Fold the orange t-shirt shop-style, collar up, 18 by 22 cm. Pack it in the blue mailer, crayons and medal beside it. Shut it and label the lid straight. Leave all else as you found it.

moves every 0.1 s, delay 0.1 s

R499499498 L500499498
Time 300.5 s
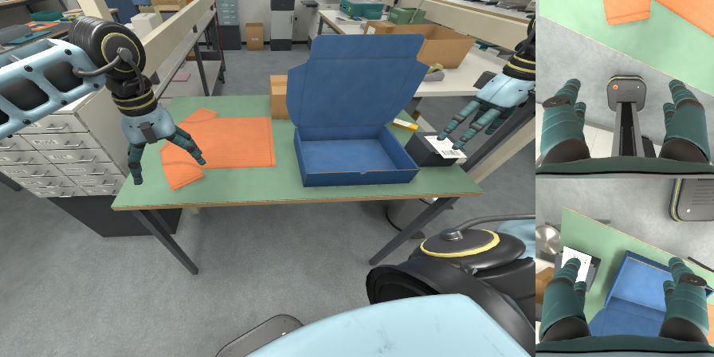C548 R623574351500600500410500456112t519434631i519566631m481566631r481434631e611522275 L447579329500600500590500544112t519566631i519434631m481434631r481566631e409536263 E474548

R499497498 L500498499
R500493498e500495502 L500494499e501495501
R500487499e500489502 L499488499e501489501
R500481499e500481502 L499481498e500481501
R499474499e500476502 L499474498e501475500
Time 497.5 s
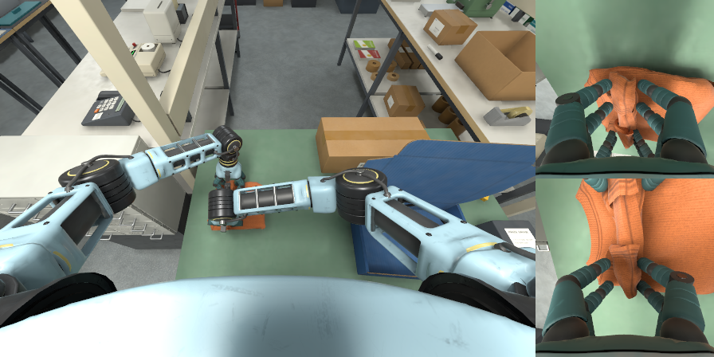C560 R466667304485597517599515501035t518474631i519525631m481525631r481475631e548593291 L466666334490598483599510500033t518525631i519475631m481475631r481526631e421587292 E500560

R496500499 L496500499
R496500499500500501500 L496500499
R496500499 L496500499
R497500499500500502500 L496500499
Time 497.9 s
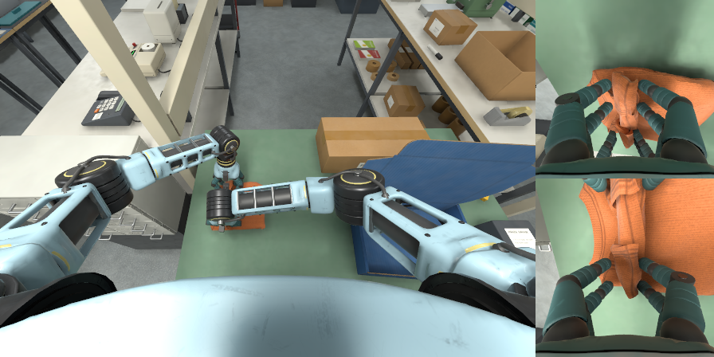C560 R465667304485597517599516501034t518475631i519525631m481526631r481475631e547593291 L465667335490598483599510500034t518525631i519475631m481475631r481526631e420587292 E500560

R497500499 L497500499
R498500499 L497499499
hold
hold
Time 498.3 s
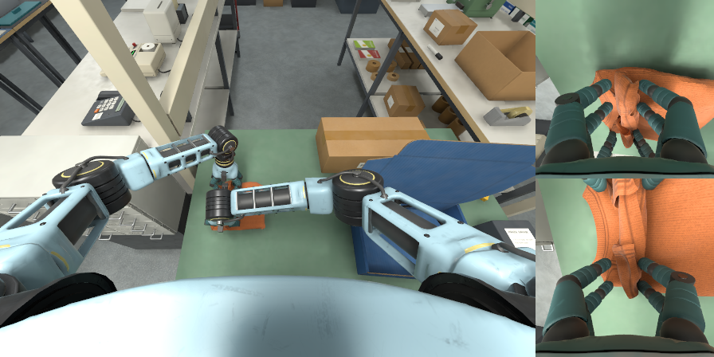C560 R464667304483597517599517501034t518475631i519525631m481526631r481475631e547593291 L463667335490598483599510500034t518525631i519475631m481475631r481526631e420587291 E500560

hold
hold
R494497499501500502500 L497499499
R488495499501500503500 L492497498
R485491499501500503500 L488496498
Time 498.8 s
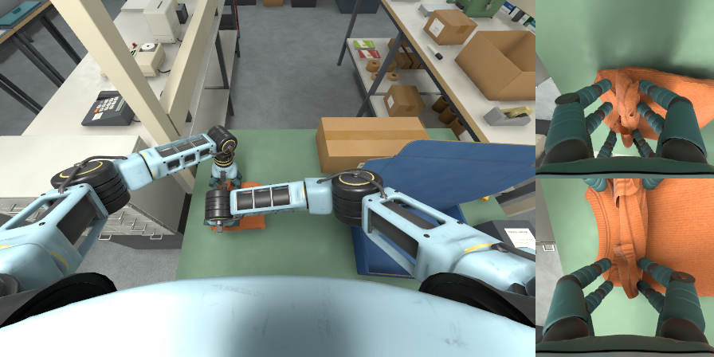C560 R463667304482597517598518501034t518475631i519525631m481526631r481475631e546593290 L463667335490598483599510500034t518525631i519475631m481475631r481526631e419587291 E500560

R486487499500500503500 L486495498500500501500
R490481498 L488492499
R495477498 L491489499
R500475498 L495485500
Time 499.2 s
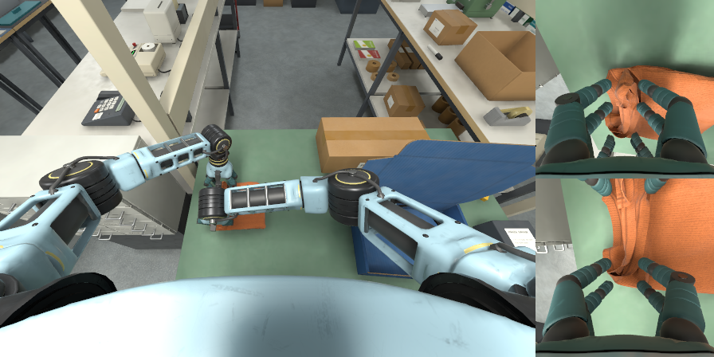C560 R459663303480596517598520501034t518475631i519525631m481526631r481475631e544592291 L459665334490598483599511500034t518525631i519475631m481475631r481525631e416586290 E500560

R505476497 L497483499
R513479496501500499500 L498481500
R520483495501500498500 L500480500
R526487494500500497500 L502481500500500500500
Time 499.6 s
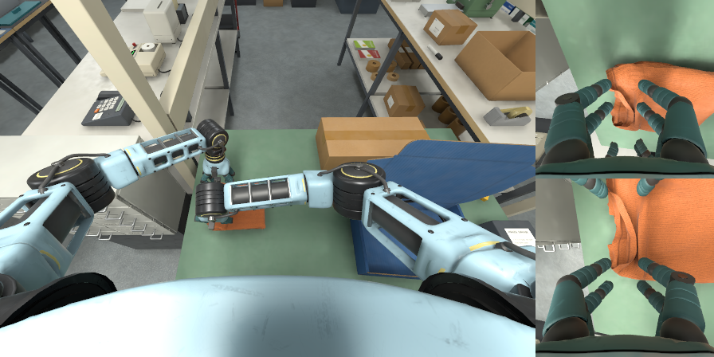C560 R461655302480596518598520501034t518475631i519525631m481526631r481475631e548590293 L457659335489598483599511500034t518525631i519475631m481475631r481525631e413584290 E500560

R529489494500500496500 L507482500500500499500
R531489494500500496500 L511484500
R532490494500500495500 L515486501500500498500
R532489494 L518487501500500498500
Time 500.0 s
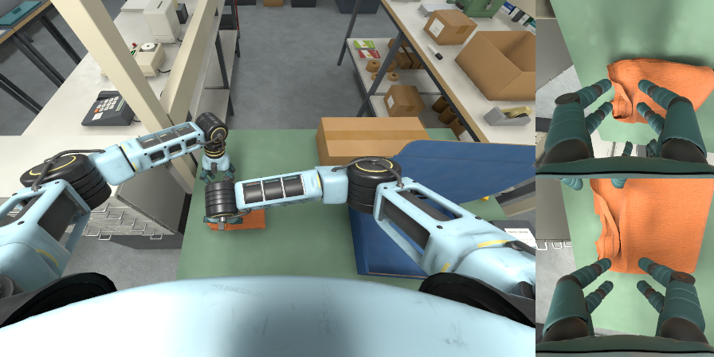C560 R470651301484597518599516501034t518475631i519525631m481526631r481475631e555588296 L460654335491598483600510500034t518525631i519475631m481475631r481525631e413582291 E500560

R532489493500500496500 L519488501500500498500
R533489493500500496500 L520488501500500498500
R533489493499500495500e523497501 L520488501500500498500
R533489493499500495500 L520487501500500497500
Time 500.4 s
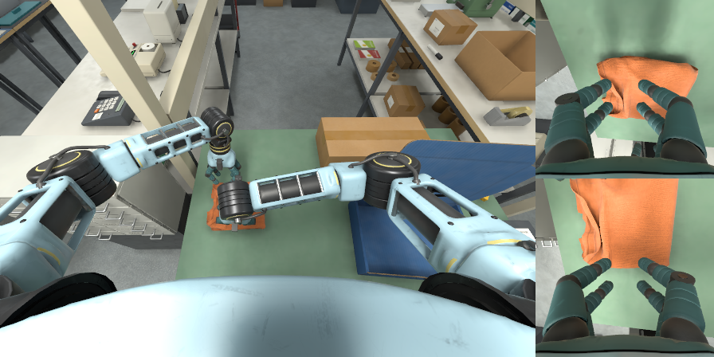C560 R479648299487597518599513501034t518475631i519525631m481526631r481475631e561587297 L465651336492598483600508500034t518525631i519475631m481475631r481525631e415582292 E500560

R533489493500500495500 L520487501
R533492494500500496500 L520488501500500497500
R533494495500500496500 L520490501
R534498495 L521494500500500498500
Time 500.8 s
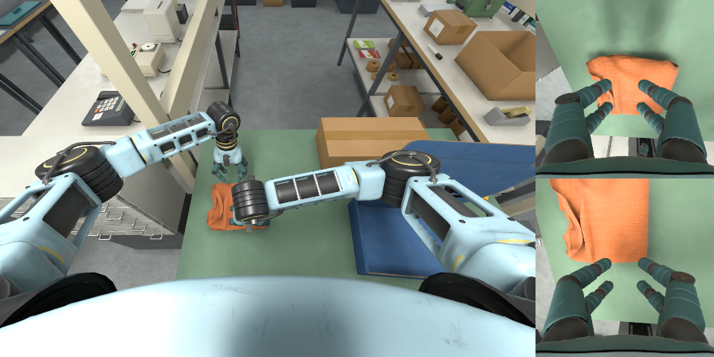C560 R491645297492598518600508501034t518475631i519525631m481526631r481475631e571585297 L472647336496598483600504500034t518525631i519475631m481475631r481525631e418581295 E500560

R534501496500500497500 L522497499
R533503496 L522500499500500499500
R532503496500501498500 L522501498500500499500
R532503496500501498500 L521502498
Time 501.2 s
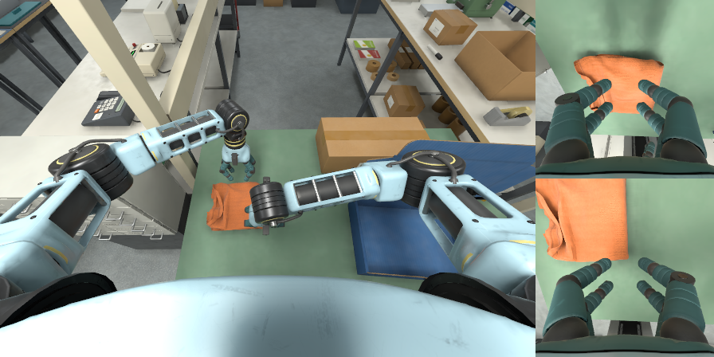C560 R500645297494598518600506501034t518475631i519525631m481526631r481475631e578584296 L478646337497598483600503500034t518525631i519475631m481475631r481525631e422581296 E500560

R531503497500500497500 L520502498500500499500
R530503497 L520502498
R529503497500500498500 L519501499501500499500
R528502497500500498500 L518501499501500499500
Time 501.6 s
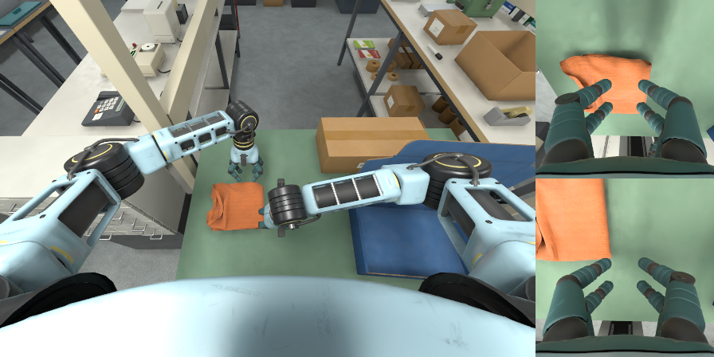C560 R510647296496598518600504501034t518475631i519525631m481526631r481475631e586583294 L484647336497598482600503500034t518525631i519475631m481475631r481525631e427582297 E500560

R528502497 L518501499
R526502497500500498500 L517501498500500498500
R525502497 L516501498
R524503498500500498500 L515501498
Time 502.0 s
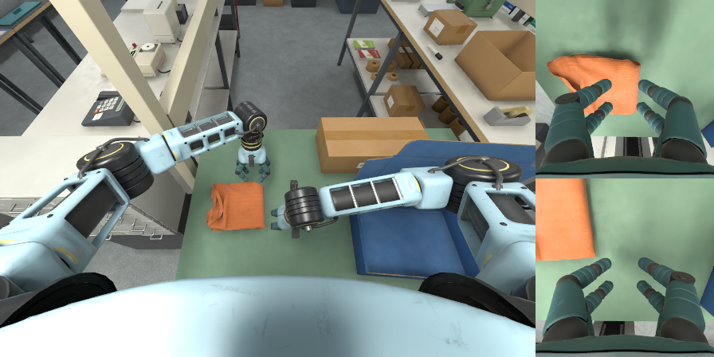C560 R520647295498598518600502501034t518475631i519525631m481526631r481475631e596580290 L490648336499598483600501500034t518525631i519475631m481475631r481525631e432582298 E500560

R521502498 L514501499
R515502498 L510501499
hold
hold
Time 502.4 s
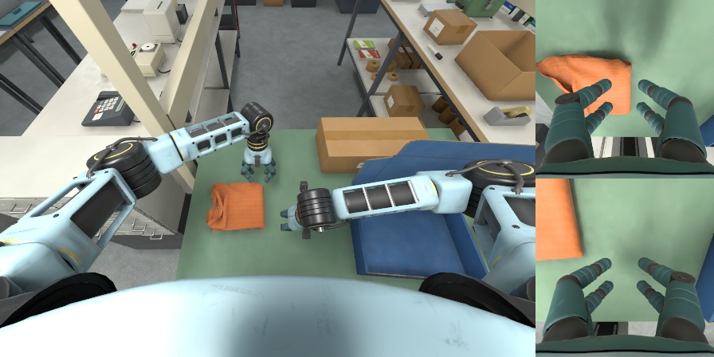C560 R525648295499598518600501501034t518475631i519525631m481526631r481475631e600579287 L494648336499598482600501500034t518525631i519475631m481475631r481525631e435582298 E500560

hold
hold
hold
hold
L498499499
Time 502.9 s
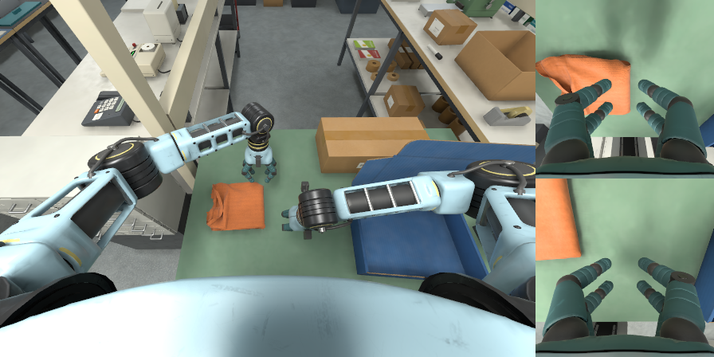C560 R526648295499598518600501501034t518475631i519525631m481526631r481475631e601579287 L494648336499598483600501500034t518525631i519475631m481475631r481525631e435582299 E500560

hold
hold
hold
hold
R493501501t500498500i500502500m500501500r500498500 L499503498500500501500t500502500i500498500m500498500r500502500
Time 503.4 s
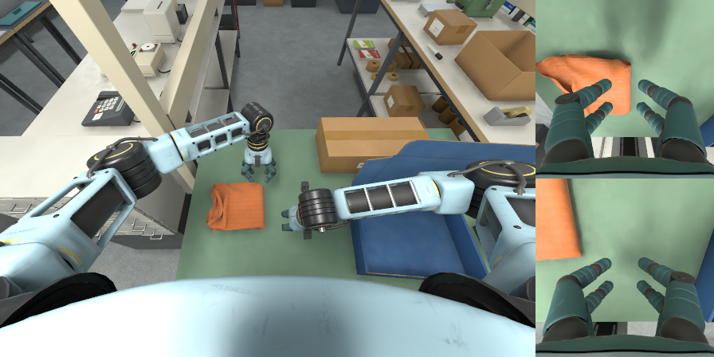C560 R525648295499598518600501501034t518475631i519525631m481526631r481475631e600579287 L494648336500598483600501500034t518525631i519475631m481475631r481525631e435582298 E500560

R486503503500500501500 L499507497500500502500
R479505504500500502500 L499510497500500503500
R475506505500500503500m500501500 L499511497500500504500
R472507506500500504500 L500512496501500504500
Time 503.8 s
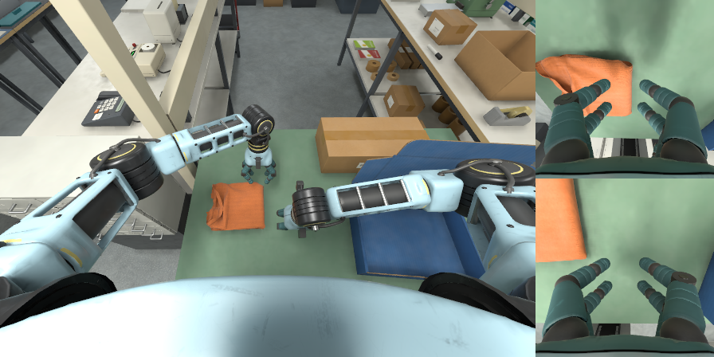C560 R520650296498598518600502501037t518473631i519527631m481526631r481473631e596581289 L494651336497598482600503500037t518527631i519473631m481473631r481527631e436583298 E500560

R470507506500500504500 L500513496501500505500
R469507507500500504500 L500514496501500505500
R467507507500500504500 L499514496500500505500
R467508507500500504500 L499515496500500505500
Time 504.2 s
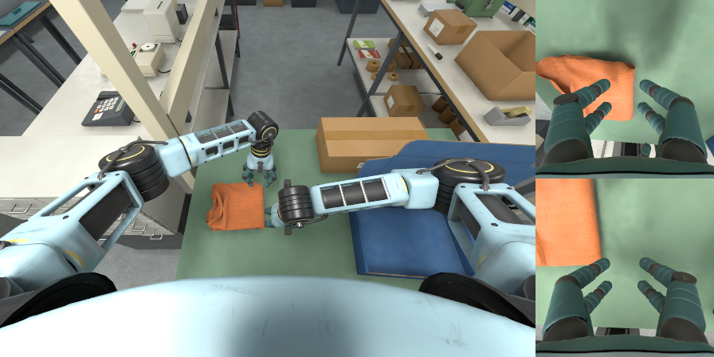C560 R512652298494598518600506501038t518473631i519527631m481527631r481473631e591583291 L494655335492598483600508500038t518527631i519473631m481473631r481527631e439584298 E500560

R468509507500500504500 L500515496500500505500
R472513507500500504500 L500515496
R476518506500500504500 L500514497
R480522506 L500513497
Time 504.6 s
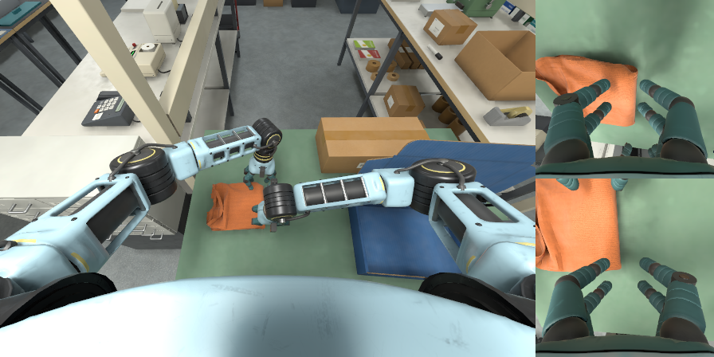C560 R501656301490598517600510500038t518473631i519527631m481527631r481473631e581587293 L494660334487598483599513500038t518527631i519473631m481473631r481527631e443585297 E500560

R483523505500500503500 L500513497500500501500
R485522505 L499512497
R487520504501500503500 L499511498
R491514502
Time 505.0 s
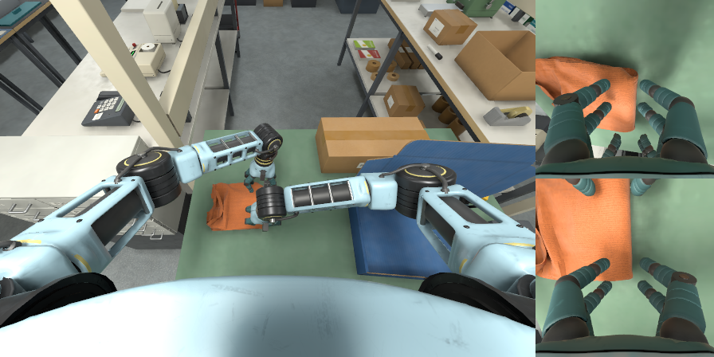C560 R496664303488598517599512500038t518473631i519527631m481527631r481473631e576591292 L493665333486597482599514500038t518527631i519473631m481473631r481527631e445587296 E500560

hold
hold
R500500500500500500500 L500500499
hold
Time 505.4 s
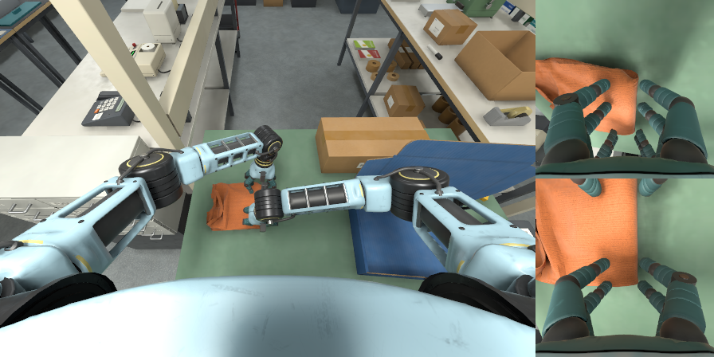C560 R495666304486598517599514500038t518473631i519527631m481527631r481473631e576592292 L493666334486597482599514500038t518527631i519473631m481473631r481527631e445587296 E500560

hold
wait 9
R500500499
R500503499 L500502498
R500506499 L500505498
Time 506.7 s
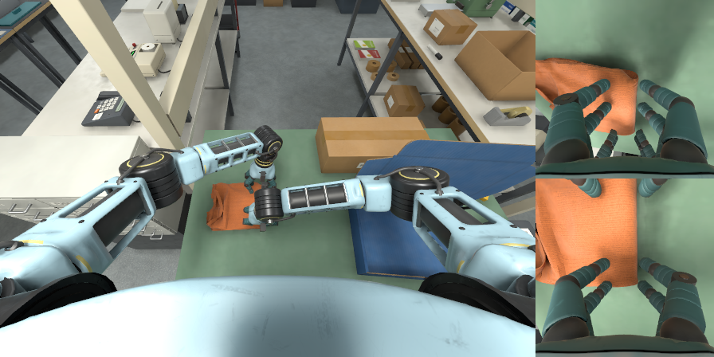C560 R495666304487598517599513500038t518473631i519527631m481527631r481473631e576592292 L493666334486597483599514500038t518527631i519473631m481473631r481527631e446587296 E500560

R500508499 L500508498
R500509499 L500509498
R500509499 L500509498
R500509500 L500509498
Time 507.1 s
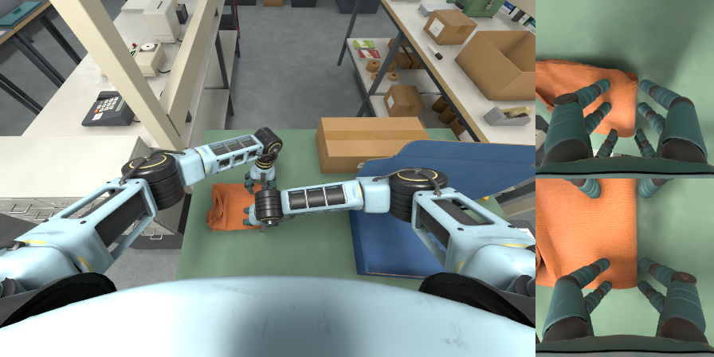C560 R495668304487598517599513500038t518473631i519527631m481527631r481473631e575592291 L494668333486597482599514500038t518527631i519473631m481473631r481527631e447588296 E500560

R500509500 L500509498501500500500
R500508500 L500509498
R500506499 L500506499
hold
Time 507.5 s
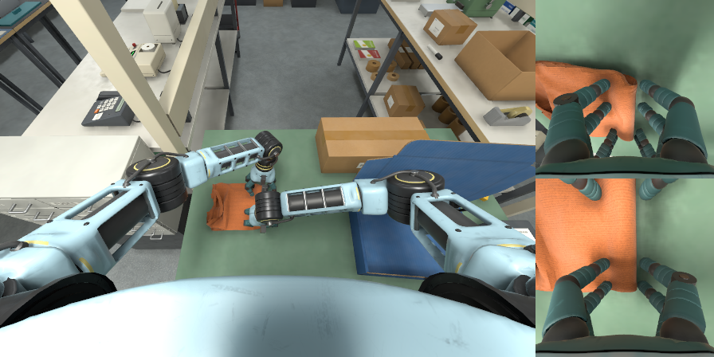C560 R495671304487598517599514500038t518473631i519527631m481527631r481473631e575594291 L494671333486598483599514500038t518527631i519473631m481473631r481527631e448589295 E500560

hold
hold
hold
R499500500t500505500i500495500m500495500r500505500 L499500499t500495500i500505500m500505500r500495500
R498500500 L498500499
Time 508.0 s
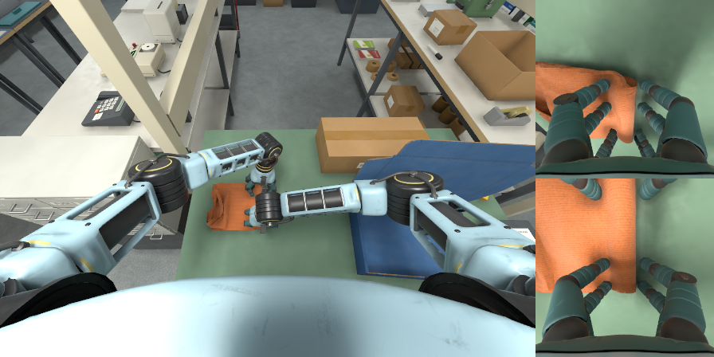C560 R495672304487598517599514500036t518474631i519527631m481526631r481473631e574594291 L494672333486598483599514500036t518526631i519474631m481473631r481527631e448589295 E500560

R497501499t500505500i500495500m500495500 L497500499t500495500i500506500m500505500r500495500
Rt500505500i500495500m500495500r500505500 L497500499t500495500i500506500m500505500r500495500
R498501499t500505500i500495500m500495500r500505500 L497500499t500495500i500506500m500505500r500495500
R498500499t500505500i500495500m500495500 L497500499t500495500i500506500m500505500r500495500
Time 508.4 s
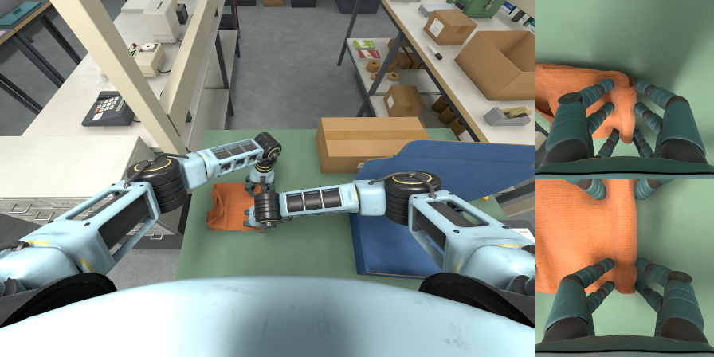C560 R494672304487598517599514500025t518480631i519521631m481521631r481478631e574594291 L493672333486598483599514500025t518520631i519479631m481478631r481521631e448589295 E500560

R498500499t500505500i500495500m500495500r500505500 Lt500495500i500506500m500506500r500495500
R497501499t500505500i500495500m500495500r500505500 L497501499t500495500i500506500m500506500r500495500
Rt500505500i500495500m500495500r500505500 Lt500495500i500507500m500506500r500495500
R497501499t500505500i500495500m500495500r500505500 L497501499t500494500i500507499m500506500r500495500
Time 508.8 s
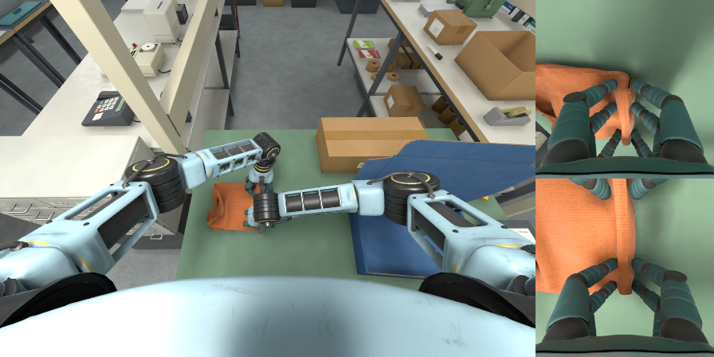C560 R493672304487598517599514500014t518485631i519516631m481516631r481481631e573594291 L492672333486598483599514500015t518515631i519483632m481483632r481516631e447589295 E500560

Rt500505500i500495500m500495500r500506500 L497501499499500499500t500494500i500508499m500506500r500494500
R498501499t500506500i500494500m500494500r500506500 L497501499t500494500i500505499m500507500r500494500
R498502499500500501500t500506499i500493499m500494499r500506499 L497501499t500493499i500503499m500507499r500494499
R497502499t500507499i500492499m500493499r500507499 L497502499t500493499m500508499r500493499
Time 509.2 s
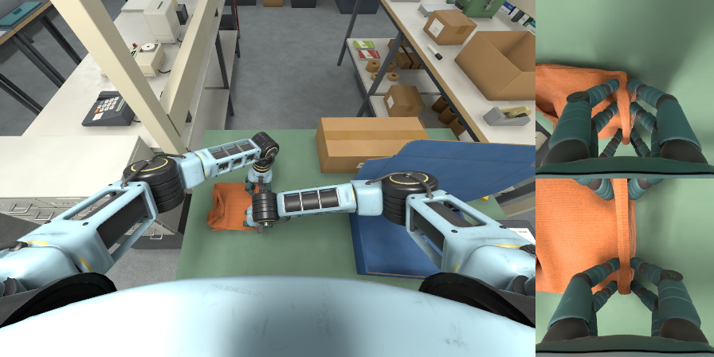C560 R492672304486598517599514500008t518489632i519514633m481513632r481485632e572594291 L491672333487598483599513500008t518509632i519486632m481487633r481512632e446589295 E500560

Rt500502499i500496498m500492499r500502499 L496502499t500497499m500509499r500493499
R497502499i500496498 L496502499m500504498r500493499
Rt500507497i500489495m500491496r500507497 Lt501492497i500511496m500512495r500490496
Rt500516492i500475488m500478488r500521490 Lt501482491i500524488m500525486r500477487
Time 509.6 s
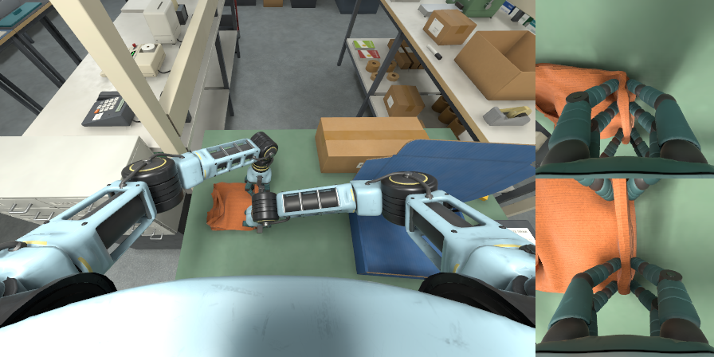C560 R492672304486597517599515500007t518490632i519514632m481511633r481485631e572594291 L490672334487598483599513500006t518509632i519486632m481488633r481510632e445589295 E500560

Rt500524487i500464479m500467479r500532482 Lt501475485i500534479m500536476r500466477
Rt500525485i500461475m500465476r500534479 Lt500474484i500536476m500538473r500465475
Rm500466476 Lt500475485i500536477m500537474r500466476
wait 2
R499498499500500499500 L497498499
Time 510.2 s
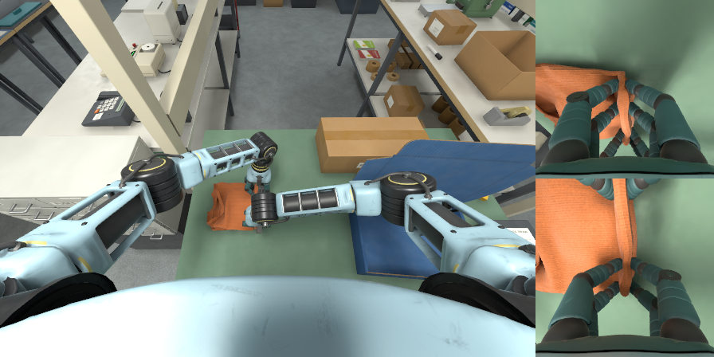C560 R491672304485597517599515500004t518492631i519512632m481509631r481489630e572595291 L491672333487598482599513500003t518507631i519488631m481490632r481509631e445589295 E500560

R499493499 L497494499500500499500
R498489499 L496489499e489501500
R497486499500500498500 L496486499500499498500
R497484499t501522488i500465478m500469480r500529483 L496483499
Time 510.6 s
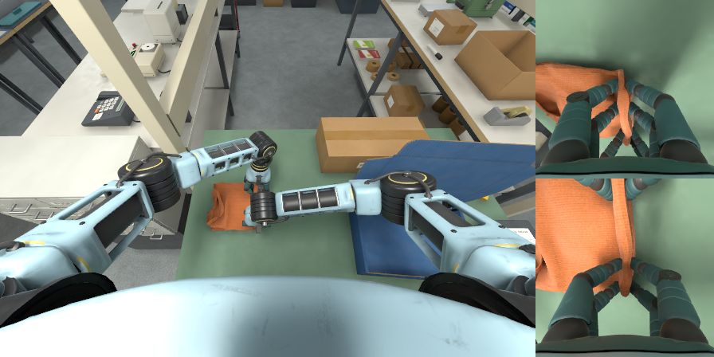C560 R491670304486598517599514500004t518492631i519512632m481509631r481489630e572594291 L490670333488598482599513500003t518506631i519488631m481490632r481509631e443589295 E500560

R497482499t501517492i500473486m500477487r500521490 L497482499500500498500
R498481498501500499500t500513495i500479491m500483492r500515494 L498481499500500498500
R498482498501500498500i500479490m500483491 L498482499500500498500
R498482499 L498482499500500498500
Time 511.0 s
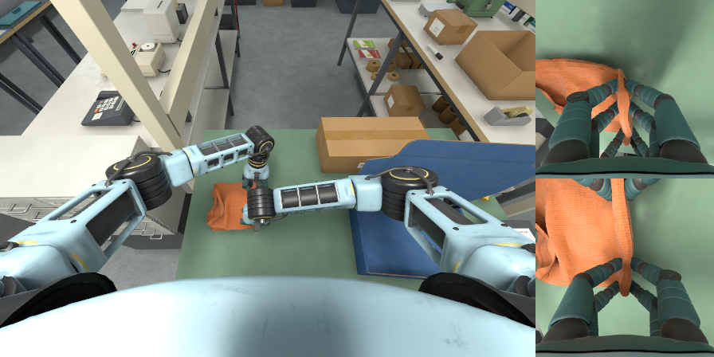C560 R491664304488598518599512501005t518492631i519513632m481509632r481488630e571592293 L489664333490598483599510500003t518506631i519488631m481490632r481509631e438588296 E500560

R498483499500501498500 L497483499500500498500
R498484499 L498484499500500498500
R498486499 L498486499500500498500
R499490499500500499500
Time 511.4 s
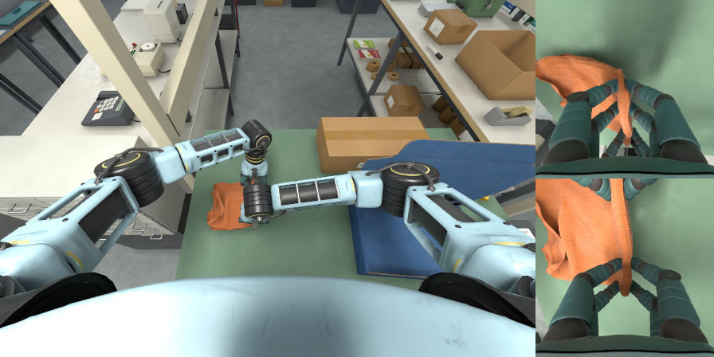C560 R490659304490598518599511500005t518492631i519513632m481510632r481489630e571590294 L489659333492598483600508500003t518506631i519488631m481490632r481509631e435587296 E500560

hold
L500498499
hold
L500499499
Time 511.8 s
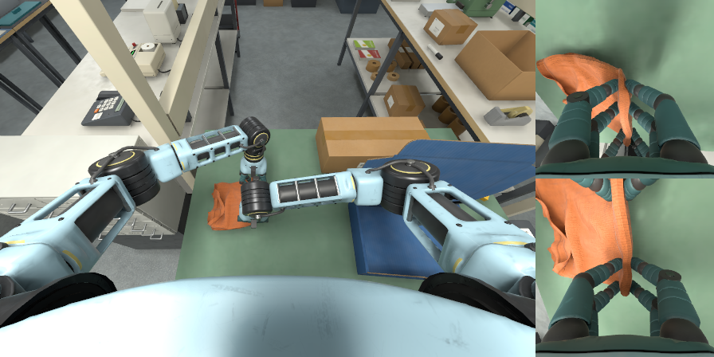C560 R490657304490598518600510500005t518492631i519513632m481510632r481489630e570589294 L488657333493598483600507500003t518506631i519488631m481490632r481509631e434586296 E500560

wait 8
R499494499 L499494499500500499500
R498489499500501500500 L498488499500500497500
R497484499 L497483499500500496500
R497481498500502500500 L497480499500500495500
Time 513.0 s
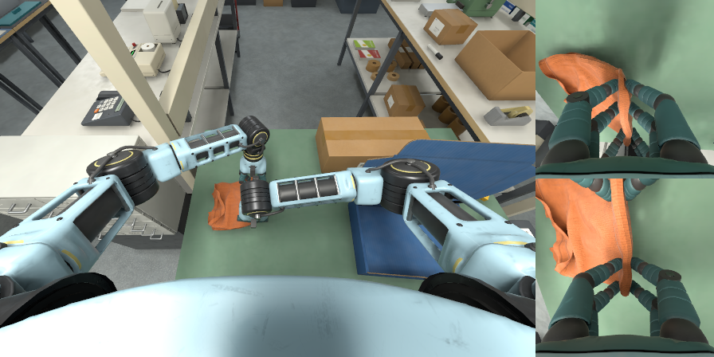C560 R490656304490598518600510500005t518492631i519513632m481510632r481489630e570589295 L488656333494598483600506500003t518506631i519488631m481490632r481509631e432586296 E500560

R497480498500502500500 L497479499500500495500
R497479498500502500500 L497478499500500495500
R497477499500502500500 L496477499500500494500
R497476499499503500500 L496476499499500494500
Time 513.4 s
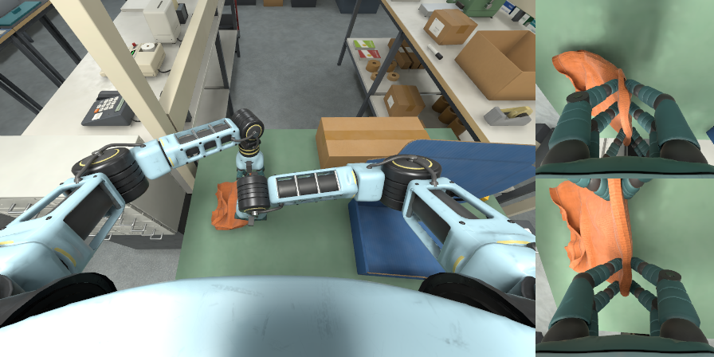C560 R489650304490598518599510498005t518492631i519513632m481510632r481489630e570587296 L487650333499599483600501500003t518506631i519488631m481490632r481509631e428584296 E500560

R496476498 L495475499499500494500
R496475499500503500500 L496474499500500494500
R496474499 L497473499500500494500
R497473498500503500500 L497473499500500493500
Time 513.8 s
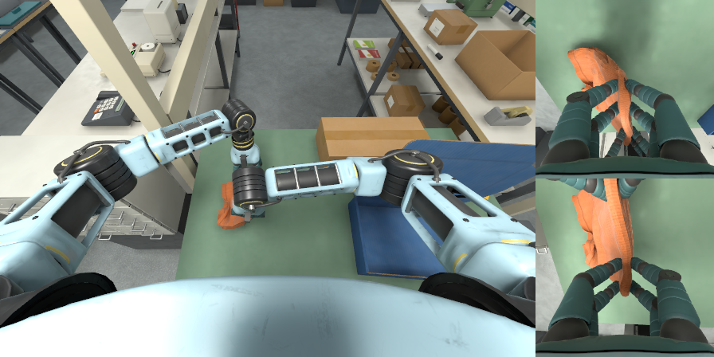C560 R487642304491598517599510495005t518492631i519513632m481510632r481489630e569585297 L486642333506598483600494500003t518507631i519488631m481490632r481509631e423582296 E500560

R498473498500504500500 L499473499501499493500
R500473498501504500500 L500472498502499492500
R501473498501505500500 L501472498503499492500
R502472497501505500500 L501472497503500492500
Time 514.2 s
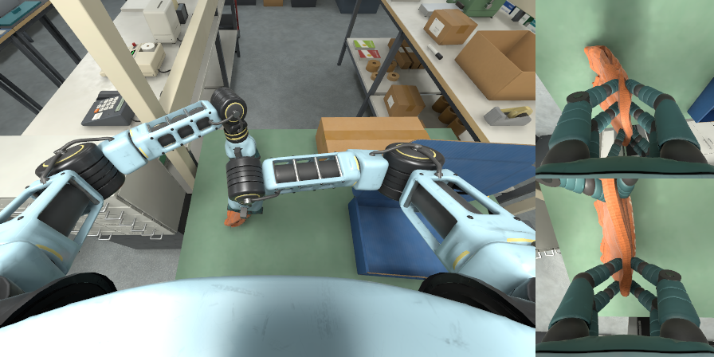C560 R487633303491598518599510491005t518492631i519513632m481510632r481489630e567582299 L486632333514598484599485501003t518507631i519488631m481490632r481509631e416579294 E500560

R502472497501505500500 L501472498503500492500
R502473497501505499500 L502472498503500492500
R502474497501505499500 L502473497503499492500
R502474497501505500500t501515493i500475488m500479489r500519491 L503474497504499493500
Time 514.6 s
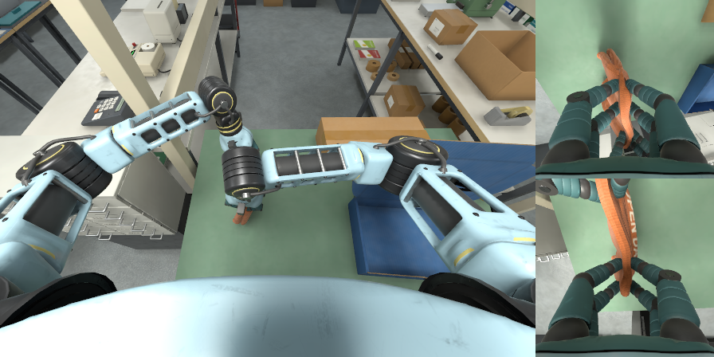C560 R487624303492598520598510486005t518492631i519513632m481510632r481489630e566579301 L486624332523597488597477500002t519507631i519488631m481490631r481509631e412577293 E500560

R503474496501505500500t501517491i500472485m500475486r500522489 L505475496505499494500m500536475
R505475496502505500500t501520489i500469482m500472483r500525486e499483506 L507475496506499494500
R506476496502505500500t501522488i500466479m500469481r500528484e501476508 L508477495507499494500
R507478496502505500500t501524486i500463475m500467477r500531480e503470509 L508478495508499495500
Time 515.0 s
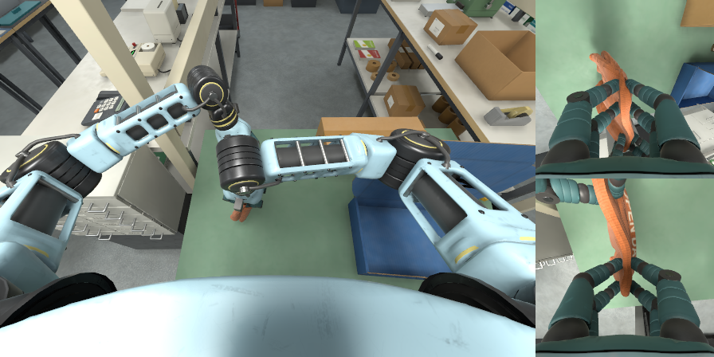C560 R488616302493597522598511481004t518492631i519512632m481509632r481489630e566574302 L488616332530595494595470500002t519507631i519488631m481490631r481509632e409576292 E500560

R506479496501505500500t501524485i500462474m500465476r500532479e502471508 L508479495508499495500
R506480495501504500500e502476506 L507480496507499496500
R505481495500504500500e501481504 L507481496507499496500
R505483496500504500500e501483503 L506483496506499496500
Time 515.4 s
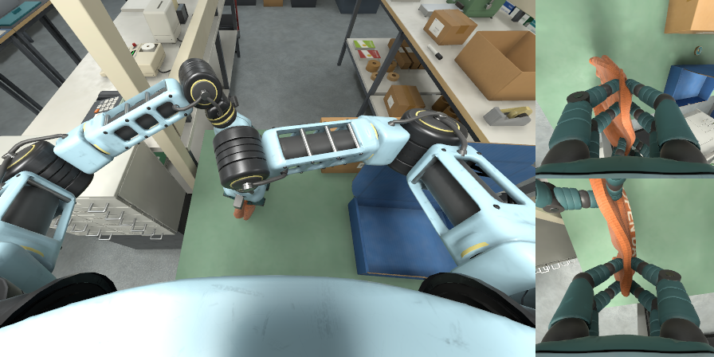C560 R490610302494597524597511477004t518492631i519512632m481509632r481490630e567567304 L490610331534594501594466498002t519507631i519488631m481491631r481509632e407575291 E500560

R504487497e501488502 L505488497
Re501493501
hold
hold
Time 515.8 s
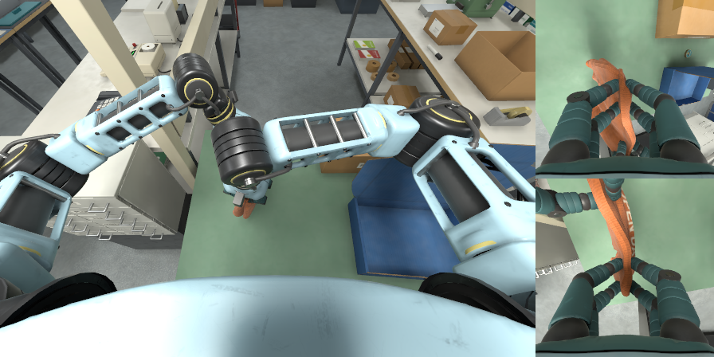C560 R491606301495597524596511474004t518492631i519512632m481509632r481490630e567563305 L492606330537593506593463497002t519507631i519488631m481491631r481509632e406574291 E500560

hold
hold
hold
hold
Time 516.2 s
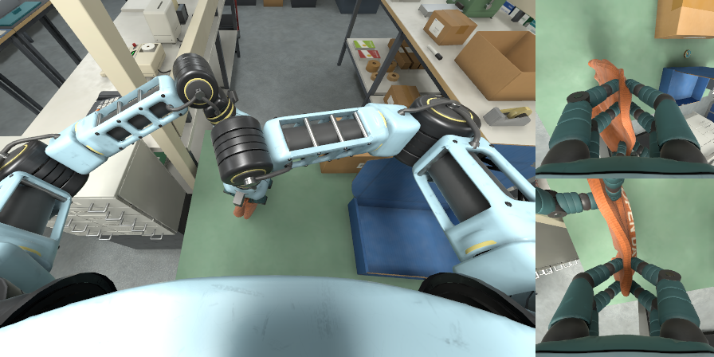C560 R491606301495597524596511474004t518492631i519512632m481509632r481490630e567563305 L492606330537593506593463497002t519507631i519488631m481491631r481509632e406574291 E500560

hold
hold
hold
hold
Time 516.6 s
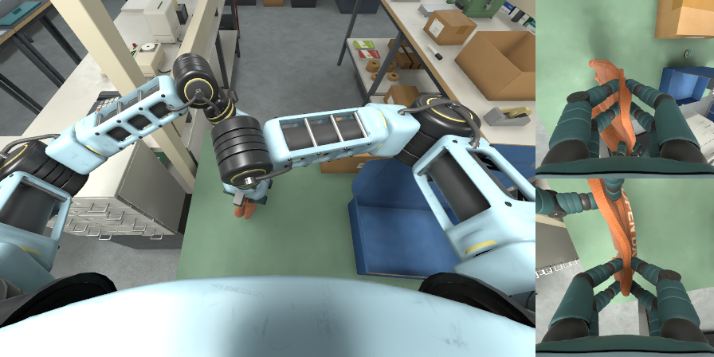C560 R491606301495597524596511474004t518492631i519512632m481509632r481490630e567563305 L492606330537593506593463497002t519507631i519488631m481491631r481509632e406574291 E500560

hold
hold
hold
R504499497501501501500e503495500 L504498497504500500500
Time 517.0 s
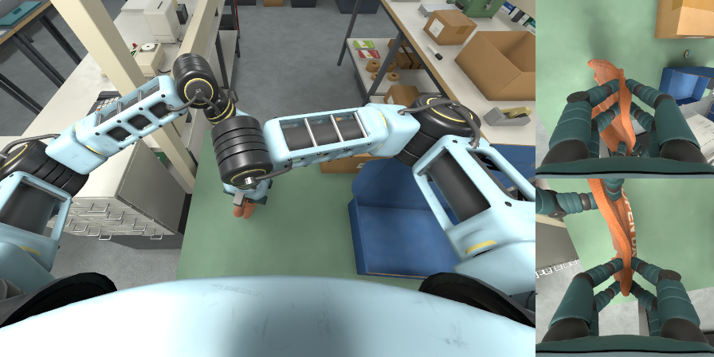C560 R491606301495597524596511474004t518492631i519512632m481509632r481490630e567563305 L492606330537593506593463497002t519507631i519488631m481491631r481509632e406574291 E500560

R507498496501502501500e508490501 L508498496506499500500
R510497495e511487501 L511497494508499500500
R511497495501502501500e510489500 L513497493509498500500
R511497495501502501500e509492499 L513497493509498500500
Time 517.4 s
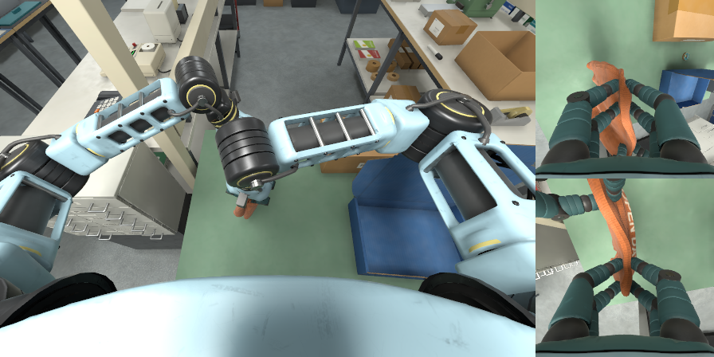C560 R493605300495597525595512473004t518492631i519512632m481509632r481490630e569561305 L494605329537592512593463496002t519507631i519488631m481491631r481509632e407574291 E500560

R511497495 L513497493510498500500
R511497495501502501500 L513497493509498500500
R510497495501502500500 L512497493509498500500
R507498496 L509497495
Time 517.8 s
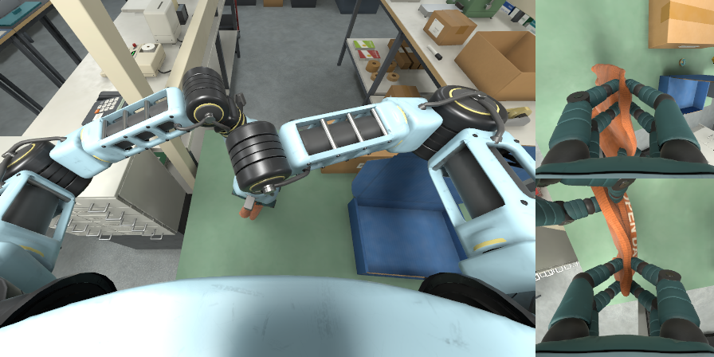C560 R496605299494596526595513472004t518492631i519512632m481509632r481490630e572559305 L498605327536590522593464494002t519507631i519488631m481491631r481509632e408575292 E500560

R504498497500502500500 L505498497504500500500
R502499498 L502499498
hold
hold
